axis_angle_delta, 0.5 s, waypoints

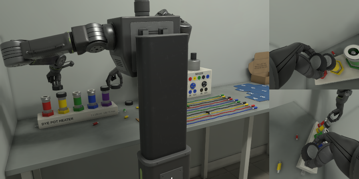R 392 21 205, -1 0 -100, 19 98 -1, 52, tips 12 7 105, 21 72 105, 5 72 105, -9 36 47, -18 35 42. L 485 339 224, -1 0 -100, -97 -24 1, 52, tips 13 -6 105, 20 -71 105, 5 -71 105, -8 -35 47, -18 -35 43. Base. Camera -825 453 528, 88 -40 -27, -43 -90 -4

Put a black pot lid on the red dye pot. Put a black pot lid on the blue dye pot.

right position: 3.9 5.9 1.9; rotation: 0.03 -0.04 1.00 17.3; gripper: 3.8; thumb: 0.1 1.9 -0.2; index: -0.1 -1.0 0.0; middle: -0.1 -0.9 -0.1; ring: 0.0 -0.1 0.0; little: 0.0 0.0 0.0
left position: 1.5 6.8 -2.2; rotation: 0.03 -0.01 1.00 12.6; gripper: 3.8; thumb: 0.1 -1.9 -0.2; index: -0.1 1.0 -0.1; middle: 0.0 0.9 -0.2; ring: 0.0 0.0 0.0; little: 0.0 0.0 0.0
base: 0.0 0.0 0.0
